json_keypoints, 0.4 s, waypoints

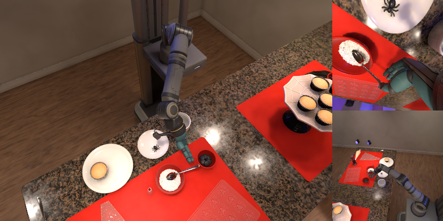R 633 -302 69, 97 -13 -22, -17 34 -93, 19, tips 12 24 105, 18 55 106, 3 55 105. Camera 786 -526 821, -44 30 -85, 55 84 2
{"arm": {"points": [517.4, -286.6, 95.6, 636.6, -308.8, 87.1, 630.2, -295.8, 51.2], "thumb": [12.3, 23.8, 104.6], "index": [17.8, 55.1, 105.6], "middle": [3.5, 55.0, 104.9]}}

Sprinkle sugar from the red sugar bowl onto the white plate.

{"arm": {"points": [540.7, -286.8, 80.6, 659.4, -312.2, 75.8, 654.5, -299.2, 39.8], "thumb": [12.3, 23.8, 103.9], "index": [17.8, 55.5, 104.8], "middle": [3.5, 55.2, 105.0]}}
